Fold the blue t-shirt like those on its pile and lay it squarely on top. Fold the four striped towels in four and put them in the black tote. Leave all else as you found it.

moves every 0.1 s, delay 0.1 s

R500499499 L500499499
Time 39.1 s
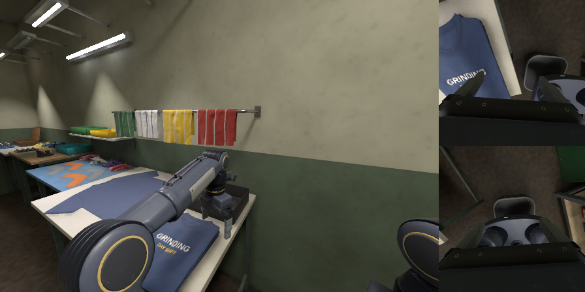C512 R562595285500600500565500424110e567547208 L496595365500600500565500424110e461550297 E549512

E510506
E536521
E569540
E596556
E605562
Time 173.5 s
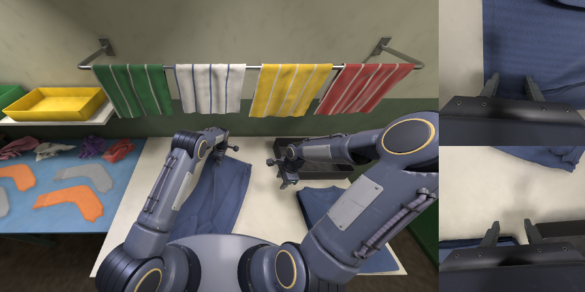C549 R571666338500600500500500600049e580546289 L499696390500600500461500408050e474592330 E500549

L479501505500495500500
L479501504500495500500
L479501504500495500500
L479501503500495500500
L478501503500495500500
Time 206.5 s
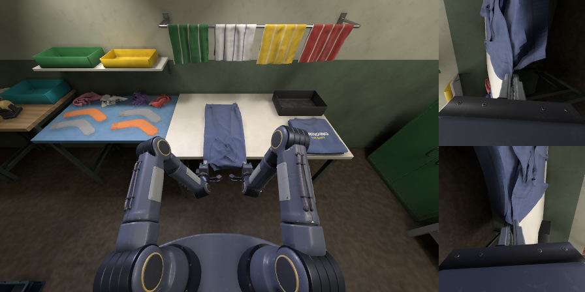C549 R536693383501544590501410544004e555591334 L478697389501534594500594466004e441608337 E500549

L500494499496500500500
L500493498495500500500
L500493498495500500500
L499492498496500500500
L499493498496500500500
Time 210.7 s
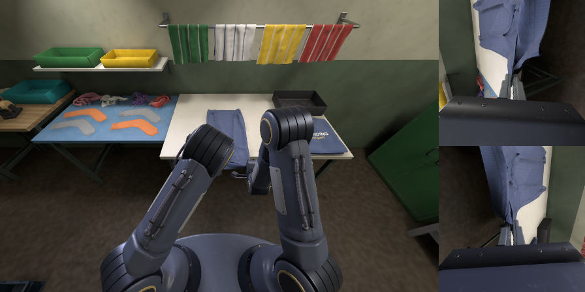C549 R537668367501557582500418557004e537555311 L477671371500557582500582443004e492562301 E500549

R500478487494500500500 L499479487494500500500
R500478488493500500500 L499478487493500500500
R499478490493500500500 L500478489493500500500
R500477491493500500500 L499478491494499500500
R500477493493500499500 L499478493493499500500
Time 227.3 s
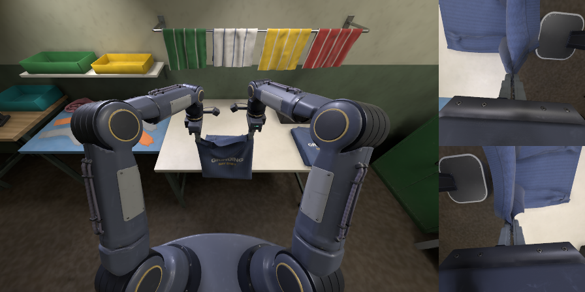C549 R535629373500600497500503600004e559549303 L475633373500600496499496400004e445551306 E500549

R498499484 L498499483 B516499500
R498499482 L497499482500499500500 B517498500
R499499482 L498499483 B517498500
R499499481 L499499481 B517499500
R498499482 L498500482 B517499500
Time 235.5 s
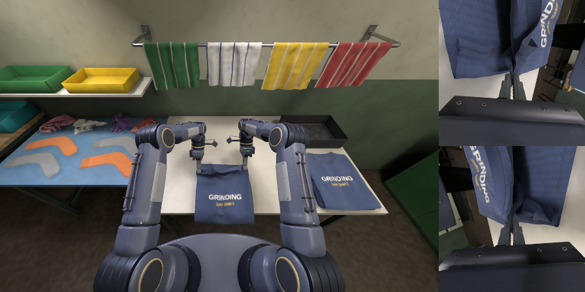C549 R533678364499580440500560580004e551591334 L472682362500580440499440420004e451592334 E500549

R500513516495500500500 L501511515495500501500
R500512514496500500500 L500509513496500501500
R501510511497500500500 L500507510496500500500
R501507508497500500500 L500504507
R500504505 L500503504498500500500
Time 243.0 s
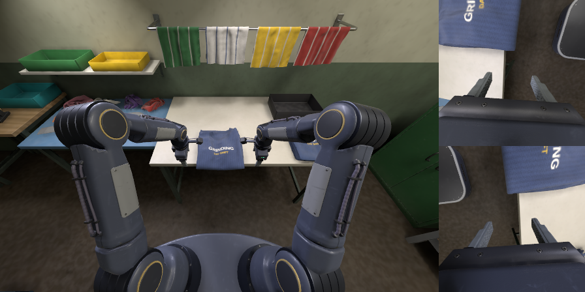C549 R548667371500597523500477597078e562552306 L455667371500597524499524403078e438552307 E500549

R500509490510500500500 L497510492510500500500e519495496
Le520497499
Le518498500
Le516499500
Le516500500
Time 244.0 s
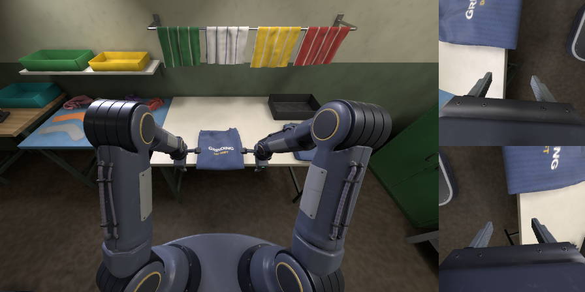C549 R548670368500594533500467594078e558550305 L454670369500594533499533406078e455550305 E500549

R499518489514500500500 L498516491515500500500
R498519488516500501500 L498519489517500500500
R498518490517500500500 L499519490517500500500e484515518
R500517492518500500500 L500518491517500500500e484521523
R500517494518500500500 L499518492517500500500
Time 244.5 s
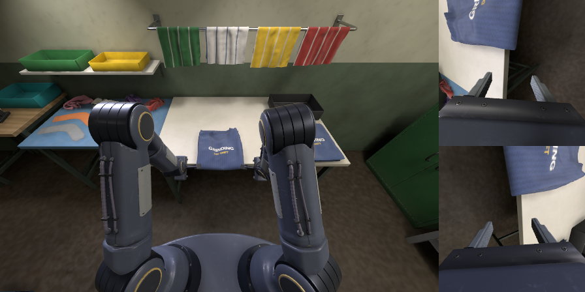C549 R547680363500581559501441581078e526559311 L454680364500581559499559419078e450556313 E500549

R501516496518501500500 L501516495517500499500
R499516498517500499500 L504516498517500499500
R491516499515500499500 L511516499515501500500
R483516500512500500500 L519515500512501500500
R476514500509500500500 L526513501510500500500
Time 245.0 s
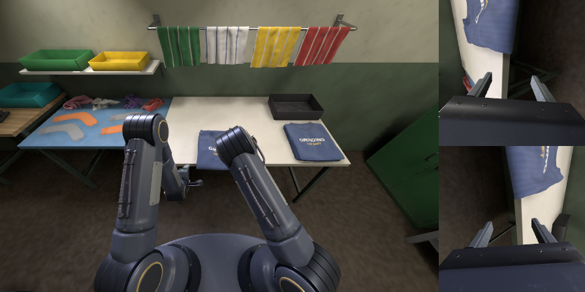C549 R544689363501561579500421561078e507584319 L458689363501561579499579439078e454576327 E500549

R471513500507500500500 L530512501508500500500
R470511501507500500500 L532510500507500500500
R472509504507500500500 L530509503507500500500e525523505
R479505511506500500500 L522505512506500500500e515517503
R489501520505500500500 L511501520505500500500e505508502
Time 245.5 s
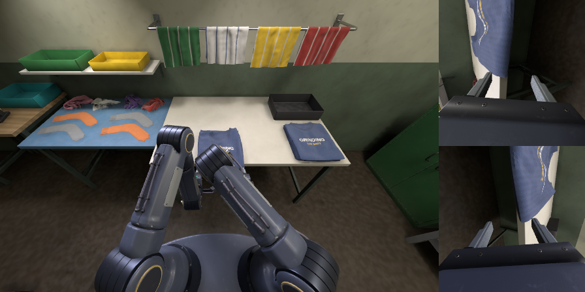C549 R530695366501550586500414550078e495595314 L473695366501550587500587450078e467589331 E500549

R495499528504500500500 L505499528503500500500e499502501
R499498531 L502498531502500500500e494498501
R501498528 L500497529e494497500
R501498523 L500498523e496498500
R501498517 L500498516
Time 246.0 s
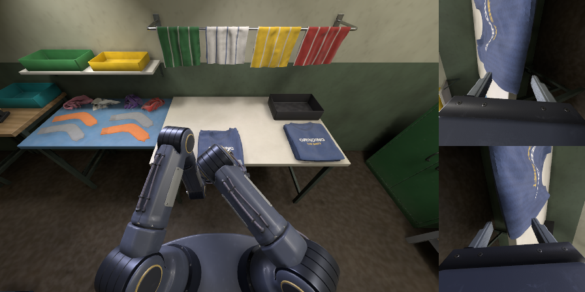C549 R528694380501547588500412547078e498595317 L474694381501547588500588453078e466589331 E500549

R501498511 L500498510
L500499505
hold
R500499499
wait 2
Re517494510
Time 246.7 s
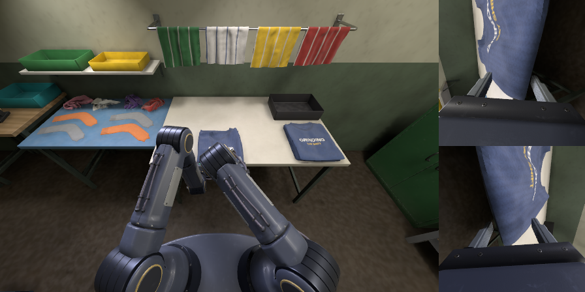C549 R529694384501547588500412547078e499595317 L474694384501547588500588453078e465589332 E500549

Re532488518
Re540487521
Re538490518
Re538493516
L500499499
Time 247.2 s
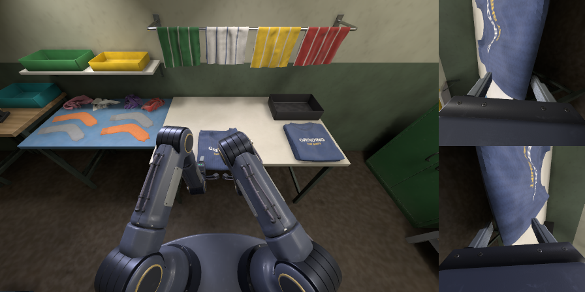C549 R529694383501547588500412547078e517589327 L474694384501547588500588453078e465589331 E500549

hold
R499499499
hold
hold
R500499500501500500491 L500499499500500500491
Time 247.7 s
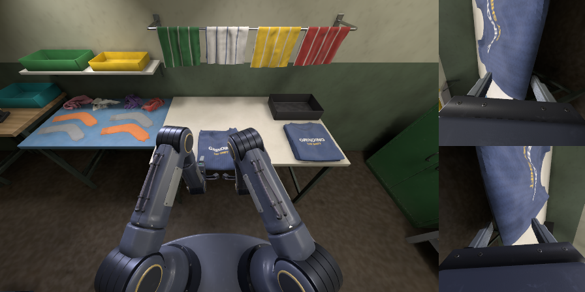C549 R528694384501547588500412547078e519589327 L474694384501547588500588453078e465589331 E500549

R500498500501499500472 L500498500501500500472
R500498501 L501497501
R500497501501500501460 L501497501501500500460
R500497501501500501467 L500497501501500500471
R500498501501500500474 L500498501501500500478
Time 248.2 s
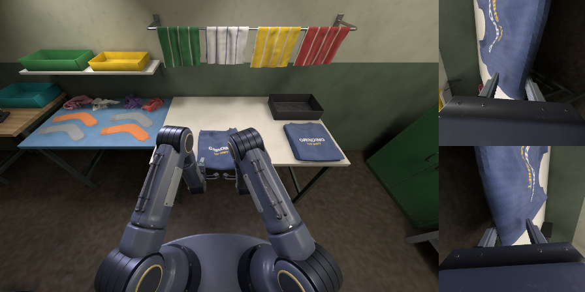C549 R528693384500546589500411546041e519589327 L474693385501546589500589454037e465588331 E500549

R501498501 L500498501
hold
hold
hold
R500499499500500500496 L500499499500500500496
hold
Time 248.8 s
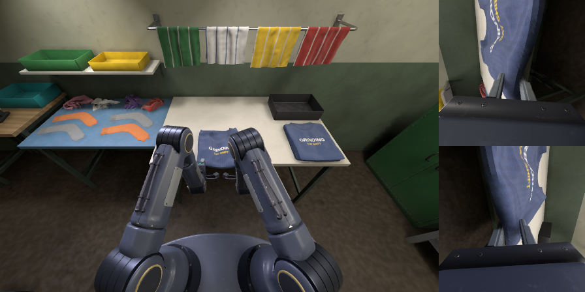C549 R528693385500545589500411545025e519589327 L474693385501545589500589455026e465588331 E500549

R500499500501500500496 L500499499500500500496
hold
R500499499500500500496 L500499499500500500496
hold
R500499499500500500496 L500499499500500500496
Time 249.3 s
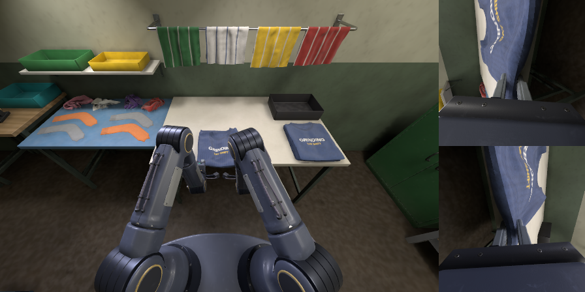C549 R528693385500545589500411545018e519589327 L474693385501546589500589454019e465588331 E500549

hold
R500500499500500500496 L500499499501500500496
hold
R500499499500500500496 L500500499500500500496
hold
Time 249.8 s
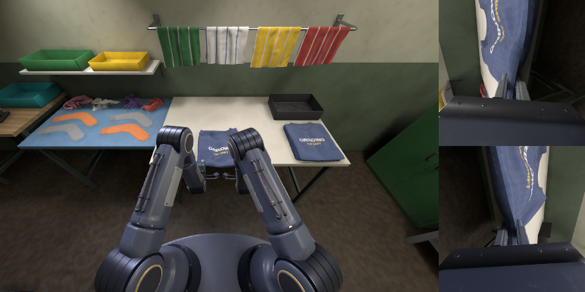C549 R528693385500545589500411545013e519589327 L475693385501545589500589455012e466588331 E500549

L500499500500499500497
hold
R500499499500500500496 L500499499500500500497
hold
R500499499500500500497 L500499499
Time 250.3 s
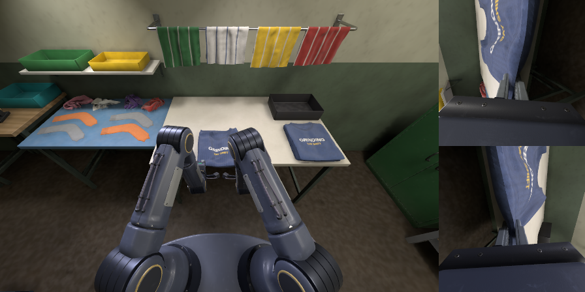C549 R528693385500545589500411545010e519589327 L474693385500545589500589455010e466588331 E500549

hold
R501500499500500500497
R501499499
R500493500501500500500 L500494500501500500500
R500486501502500500500 L500486500
R500478502503501500500e504483495 L500477501502500500500
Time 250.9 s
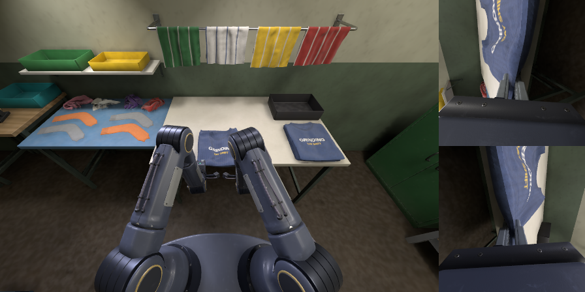C549 R528690385500544590500410544009e519587326 L475690385500544590500590456010e466586330 E500549

R500471502503501500500 L500471502503500500500
R500468502504500500500 L500469503504500500500
R500469503504500500500 L500468503504500500500
R501469503504500500500 L499468503504500500500
R500468504504500500500 L500469503504500500500e493480490
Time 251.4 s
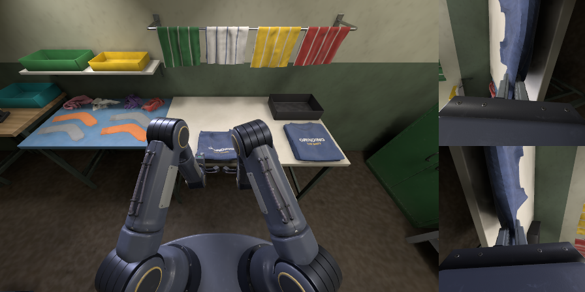C549 R529674387501538592500408538009e521575321 L475674387501539592500592461010e464574325 E500549

R500468504505500500500 L500468504505500500500e492481490
R500468505505500500500 L500468505505500500500
R501468505505500500500 L500468505505500500500
R501468505505500500500 L500468505506500500500
R500468505505500500500 L500468505506500500497
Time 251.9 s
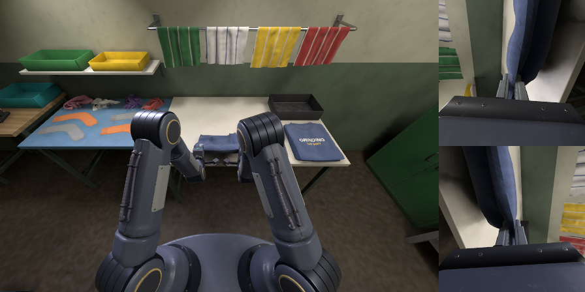C549 R529657390500530595500405530009e524564314 L474657390501530595500595470010e461564318 E500549

R500469505505501500500 L500469505505500500500
R500468505506500500500 L500468505505500500500
R500468505506500500500 L500468505505500500500
R500468506505500500500 L500468505505500500500
R500468506505500500500 L500468505505500500500
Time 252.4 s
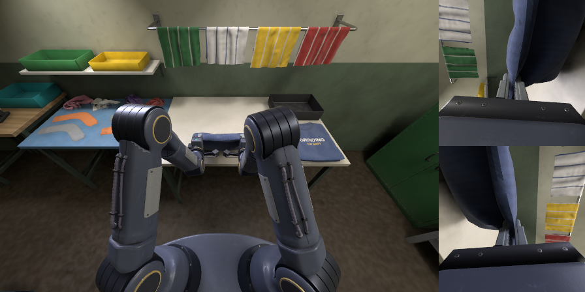C549 R529641393501521598500402521009e526555307 L475641394501522598500598478010e458555311 E500549

R500469505505500500500 L500468505505500500500e491488487
R500469505504500500500 L500468505505500500500e491489487
R500468505504500500500 L500469505505500500500e493489487
R500468505505500500500 L501469505505500500500e494490488
R500469505505500500500 L500469505505499500500
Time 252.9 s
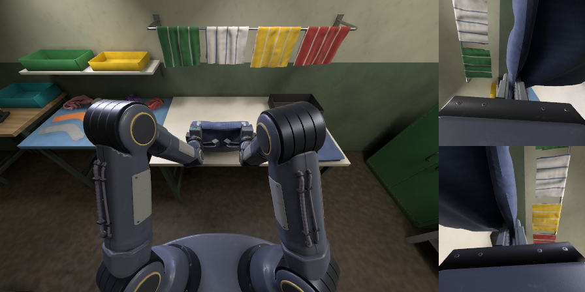C549 R529623397501513599500401513009e530548299 L475623397501514599500599486010e454548303 E500549

R500469505504500500500 L500468505504500500500
R500469505504500500500 L500468505504500500500
R501468505505500500500 L500468505505500500500
R501471504505500500500 L500472504505500500500
R500475503504500500500 L500475504504500500500
